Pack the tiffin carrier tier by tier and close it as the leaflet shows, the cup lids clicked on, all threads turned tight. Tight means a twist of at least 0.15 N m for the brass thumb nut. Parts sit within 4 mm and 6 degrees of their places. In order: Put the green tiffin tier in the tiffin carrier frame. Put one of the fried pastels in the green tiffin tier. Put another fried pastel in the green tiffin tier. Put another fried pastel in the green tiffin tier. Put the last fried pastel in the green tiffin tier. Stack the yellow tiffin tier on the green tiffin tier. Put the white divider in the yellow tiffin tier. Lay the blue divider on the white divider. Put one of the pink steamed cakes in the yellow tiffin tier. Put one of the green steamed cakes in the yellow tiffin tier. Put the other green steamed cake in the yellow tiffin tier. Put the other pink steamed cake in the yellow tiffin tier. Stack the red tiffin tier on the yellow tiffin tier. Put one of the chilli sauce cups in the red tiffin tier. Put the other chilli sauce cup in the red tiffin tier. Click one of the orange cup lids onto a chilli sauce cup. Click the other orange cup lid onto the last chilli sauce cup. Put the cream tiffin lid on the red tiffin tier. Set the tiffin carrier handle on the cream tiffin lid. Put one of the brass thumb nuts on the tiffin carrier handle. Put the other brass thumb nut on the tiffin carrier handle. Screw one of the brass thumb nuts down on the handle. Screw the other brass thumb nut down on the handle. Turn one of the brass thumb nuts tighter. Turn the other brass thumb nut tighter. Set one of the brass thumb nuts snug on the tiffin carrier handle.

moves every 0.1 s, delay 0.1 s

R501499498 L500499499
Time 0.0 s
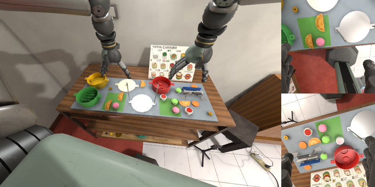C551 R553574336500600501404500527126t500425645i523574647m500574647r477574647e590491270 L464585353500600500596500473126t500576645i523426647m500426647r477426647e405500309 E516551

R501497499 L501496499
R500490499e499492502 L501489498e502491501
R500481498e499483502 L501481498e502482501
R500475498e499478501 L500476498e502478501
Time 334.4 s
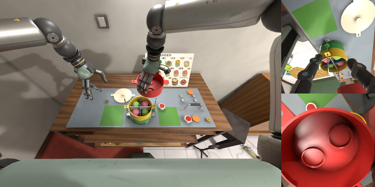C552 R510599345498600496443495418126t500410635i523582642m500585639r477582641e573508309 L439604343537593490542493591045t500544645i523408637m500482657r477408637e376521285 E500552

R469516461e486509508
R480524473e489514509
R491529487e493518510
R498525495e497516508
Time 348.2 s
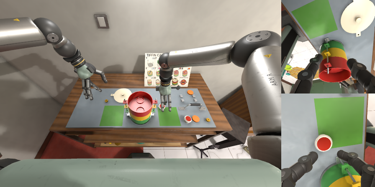C552 R540640346511598482499482402035t500472644i523594636m500524646r477594637e582534316 L439604343537593490542493590045t500544645i523408637m500482657r477408637e376521284 E500552

Rt500505500m500495500
Rt500505500m500495500
Rt500506500m500495500
R501499498m500495500
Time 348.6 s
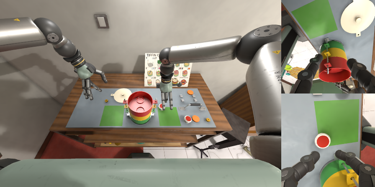C552 R540637346511598481499481402027t500476645i523602629m500520647r477602630e582533316 L439604343536593490542493591045t500544645i523408637m500482657r477408637e376521284 E500552

Rt500505500m500495500
Rt500505500m500495500
Rt500505500m500495500
Rt500505500m500495500
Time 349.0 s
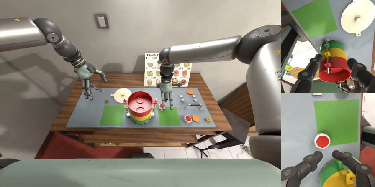C552 R540637346511598481499481402015t500482645i523602629m500514647r477602630e582533316 L439604343536593490542493590045t500544645i523408637m500482657r477408637e376521285 E500552

Rt500505500m500495500
Rt500505500m500495500
Rt500505500m500494500
R501500499t500499500m500503500
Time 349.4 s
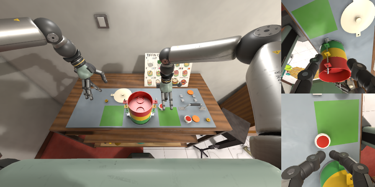C552 R540637346511598481499481402004t500487645i523602629m500509647r477602630e582533316 L439604343536593490542493591045t500544645i523408637m500482657r477408637e376521284 E500552

R501506499t500495500m500508500
R501513498t500491500m500512500
R501523498t500489500m500513500
R501530498500500501500t500488500m500512500
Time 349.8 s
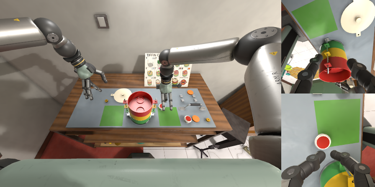C552 R540640346511598481499481402011t500485645i523602629m500513647r477602630e582534316 L439604343536593490542493590045t500544645i523408637m500482657r477408637e376521285 E500552

R502526498t500487500m500512500
R502517498t500487500m500512500
R501508498t500487500m500512500
Rt500487500m500512500
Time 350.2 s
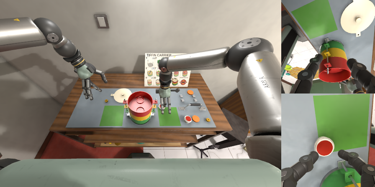C552 R541651345510598481499481402039t500471645i523602629m500528647r477602630e581541317 L439604343536593490542493591045t500544645i523408637m500482657r477408637e376521284 E500552

Rt500490500m500510500
hold
hold
R500506499
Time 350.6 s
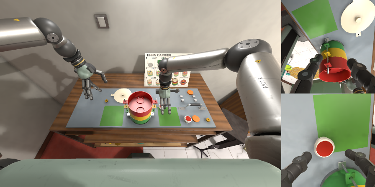C552 R541652345510598481499481402063t500459645i523602629m500540647r477602630e581542318 L439604343536593490542493591045t500544645i523408637m500482657r477408637e376521285 E500552

R500513499
R500520499
R500523499
R501520498500500499500
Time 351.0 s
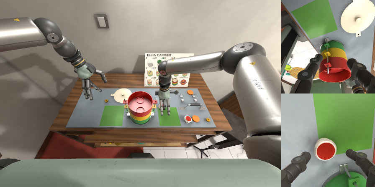C552 R540657346510598481499481402065t500458645i523602629m500541647r477602630e580545318 L439604343536593490542493591045t500544645i523408637m500482657r477408637e376521285 E500552

R501514499
hold
R500502499
hold
